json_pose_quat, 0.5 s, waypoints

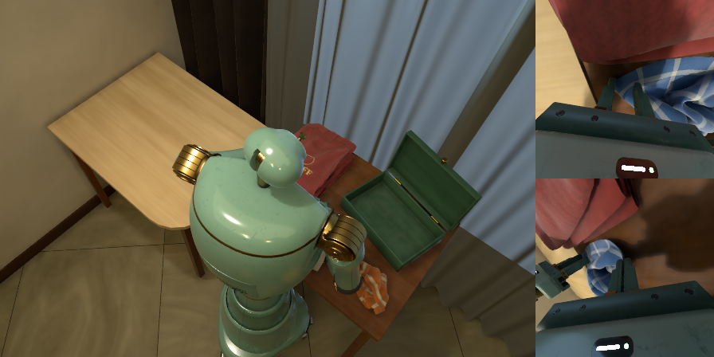R 316 15 35, 26 56 -79, -34 -71 -62, 2. L 381 203 20, -1 0 -100, -54 -84 0, 30. Base. Camera -495 -286 1615, 48 25 -84, 49 -87 2
{"right": {"position": [0.316, 0.015, 0.035], "rotation": [0.320, -0.922, 0.206, -0.071], "gripper": 0.002}, "left": {"position": [0.381, 0.203, 0.020], "rotation": [0.000, 0.959, -0.284, -0.005], "gripper": 0.030}, "base": [0.000, 0.000, 0.000]}

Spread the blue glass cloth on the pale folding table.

{"right": {"position": [0.316, 0.014, 0.035], "gripper": 0.000}, "left": {"position": [0.382, 0.203, 0.016], "rotation": [0.000, 0.959, -0.284, -0.004]}}
